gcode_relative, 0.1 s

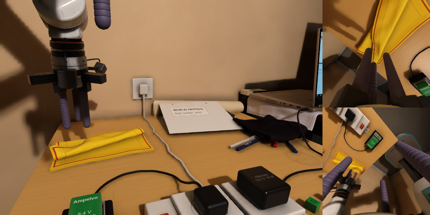R 505 98 281, 0 0 -100, 0 -100 0, 116. L 495 368 86, 0 12 -99, 85 -52 -7, 33. Camera 556 -94 242, 30 92 -27, 95 -31 2

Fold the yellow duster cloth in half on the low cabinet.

T2 G91 G1 X16.8 Y11.7 Z1.0 A-1.0 B0.0 C-2.7 S32.9
